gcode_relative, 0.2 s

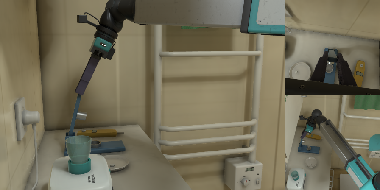R 89 876 201, -31 32 -90, 72 70 0, 24. Camera -536 272 331, 84 51 -17, 52 -85 0

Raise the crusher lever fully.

G91 G1 X0.0 Y0.0 Z0.0 A0.0 B0.0 C0.0 S43.9
